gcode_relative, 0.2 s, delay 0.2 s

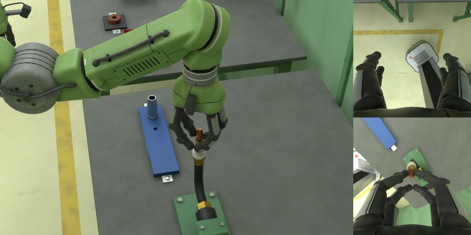R 451 -610 220, -1 0 -100, 35 -94 -1, 11, tips 19 -14 147, 18 13 147, -18 8 146, -18 -7 146. L 381 -74 186, 1 -2 -100, -64 -77 1, 126, tips 18 74 147, 18 -74 147, -18 -74 147, -18 74 147. Base. Camera -165 -1101 979, 56 49 -67, 66 -75 0

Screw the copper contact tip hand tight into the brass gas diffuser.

T1 G91 G1 X6.6 Y-3.4 Z0.4 A0.2 B0.1 C24.9 S19.1
T1 M100 (middle) 0.0 1.5 0.9
T1 M100 (ring) 0.0 -1.4 0.5
